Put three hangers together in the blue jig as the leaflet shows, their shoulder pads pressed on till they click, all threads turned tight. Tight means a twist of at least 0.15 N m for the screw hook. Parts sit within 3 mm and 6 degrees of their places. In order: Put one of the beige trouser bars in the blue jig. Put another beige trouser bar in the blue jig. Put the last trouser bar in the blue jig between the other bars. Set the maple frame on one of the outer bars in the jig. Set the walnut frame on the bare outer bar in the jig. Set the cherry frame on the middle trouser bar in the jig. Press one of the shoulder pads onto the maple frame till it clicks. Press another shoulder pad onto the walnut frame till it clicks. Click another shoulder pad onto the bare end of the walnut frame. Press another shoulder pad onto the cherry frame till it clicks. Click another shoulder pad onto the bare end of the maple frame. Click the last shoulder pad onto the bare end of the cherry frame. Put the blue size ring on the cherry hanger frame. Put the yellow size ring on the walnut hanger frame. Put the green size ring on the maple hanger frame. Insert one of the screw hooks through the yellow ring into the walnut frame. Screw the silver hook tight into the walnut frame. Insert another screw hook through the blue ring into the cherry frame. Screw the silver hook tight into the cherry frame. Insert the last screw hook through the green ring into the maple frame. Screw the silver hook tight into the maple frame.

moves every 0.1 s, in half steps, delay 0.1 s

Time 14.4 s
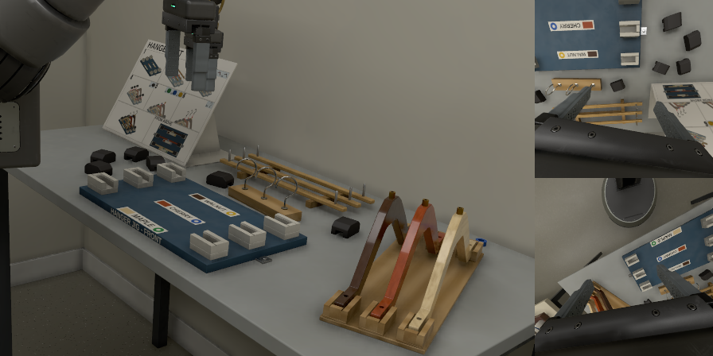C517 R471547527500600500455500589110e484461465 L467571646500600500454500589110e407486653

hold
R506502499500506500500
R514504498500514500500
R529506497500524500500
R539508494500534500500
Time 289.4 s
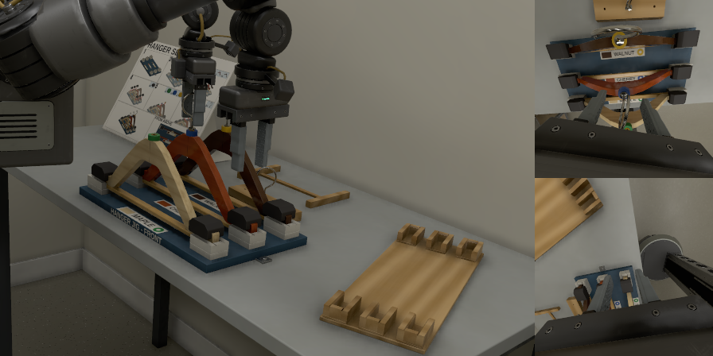C517 R500578519500600500427500432039e514487463 L469578591500600500550500414060e438485639

L498500500500372500500
L500500500500372500500e504506503
L500500500500374500500
L500500500500374500500
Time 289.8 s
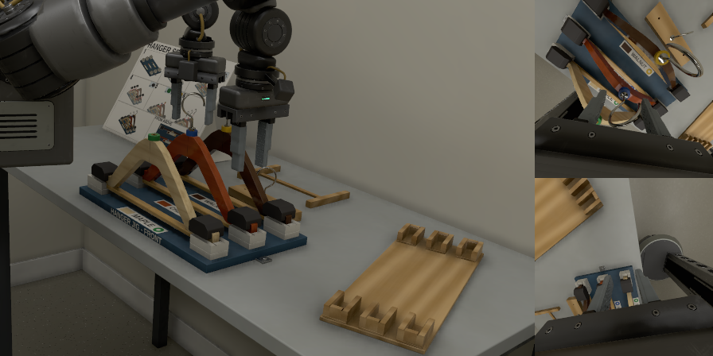C517 R500578519500600500427500432039e514487463 L469578591500600500598500480060e439487640

L498500500500372500500
L500500500500374500500e502506502
L500500500500374500500
L500500500500374500500
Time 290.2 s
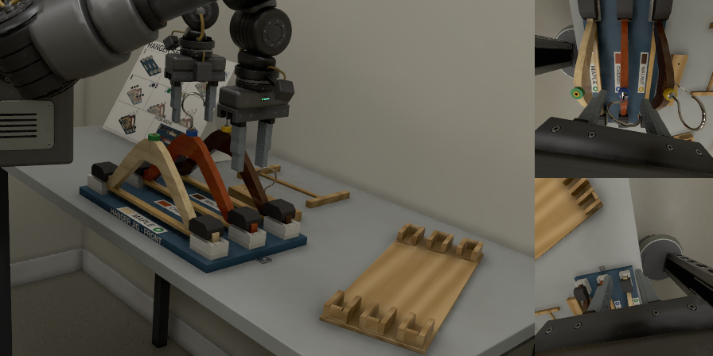C517 R500578519500600500427500432039e514487463 L469578591500600500581500558060e440488641

L498498500500372500500
L500500500500380500500e502506502
L500500500500418500500
L500500500500464500500
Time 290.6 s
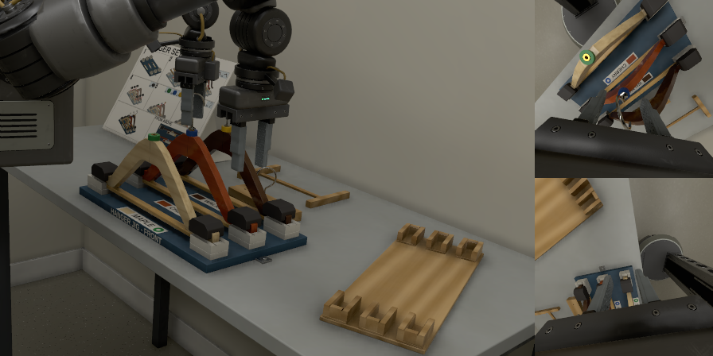C517 R500578518500600500427500432039e514487463 L469578591500600500514500599060e440490642

hold
hold
L500500500500500500460
L500500500500500500460
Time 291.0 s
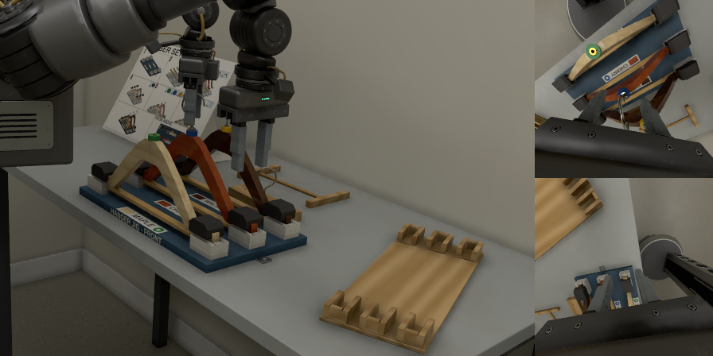C517 R500578518500600500427500432039e514487463 L469578591500600500506500600056e440490642

L500500500500500500460
L498500500500502500460
hold
L500500500500500500500
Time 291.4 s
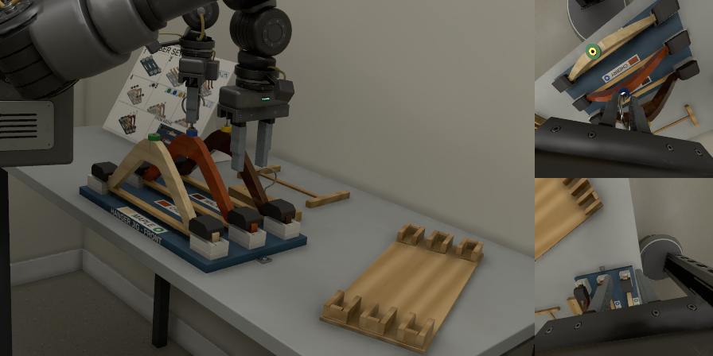C517 R500578518500600500427500432039e514487463 L469578591500600500507500600012e440490642

hold
hold
L500500500500508500500
L500500500500546500500
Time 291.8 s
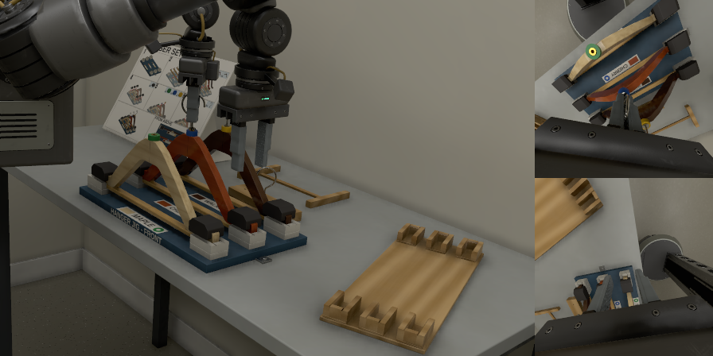C517 R500578518500600500427500432039e514487463 L469578591500600500507500600003e440490642

L500500500500590500500
L500500500500618500500e497490495
L500500500500626500500
L500500500500628500500
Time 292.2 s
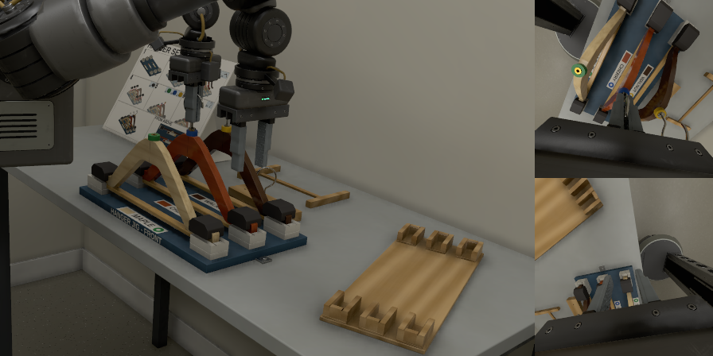C517 R500578519500600500427500432039e514487463 L469578592500600500560500580003e440489641

L498500500500626500500e497488493
L500500500500628500500
L500500500500628500500
L500500500500628500500
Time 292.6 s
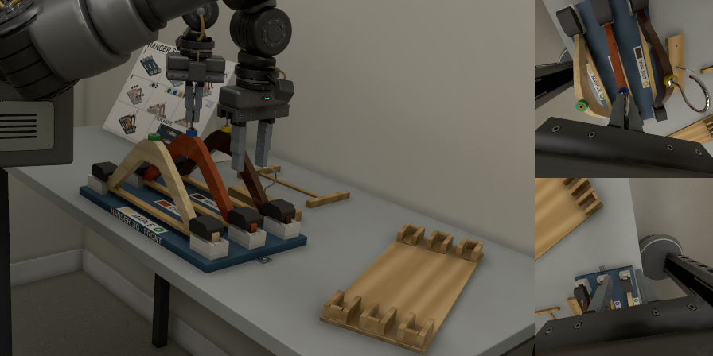C517 R500578518500600500427500432039e514487463 L469578592500600500599500510003e439487640

L500500500500628500500e497488493
L498500500500628500500
L498500500500626500500
L498500500500628500500
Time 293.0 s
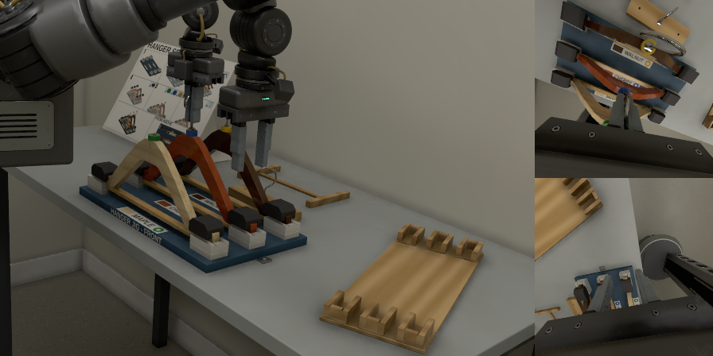C517 R500578518500600500427500432039e514487463 L469579591500600500567500426003e439485639

L500500500500628502500e497488493
L500500500500626502500
L500500500500628500500
L498500500500628500500
